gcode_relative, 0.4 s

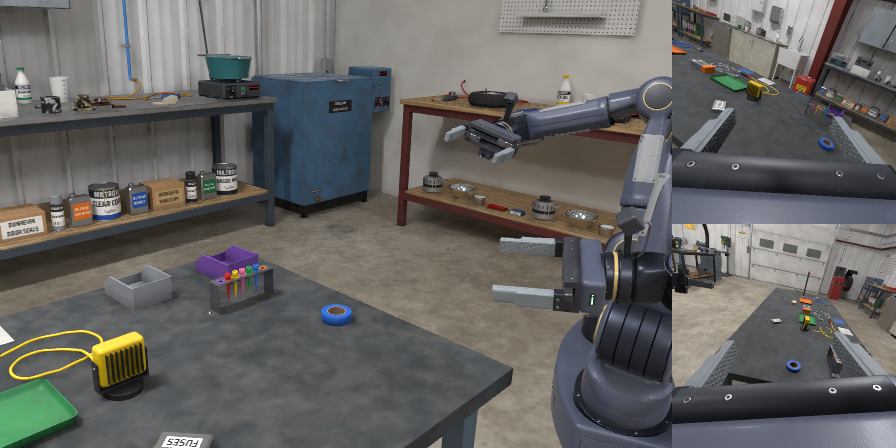R 412 -130 319, 27 96 -7, 93 -24 27, 110. L 253 392 255, 99 9 -7, 10 -97 21, 110. Base. Camera 159 1181 561, 38 -87 -31, -91 -41 2

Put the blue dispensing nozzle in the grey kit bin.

T1 G91 G1 X0.2 Y-0.4 Z-0.1
T2 G91 G1 X0.2 Y-0.4 Z0.1
M100 (base) 53.6 -100.4 13.0
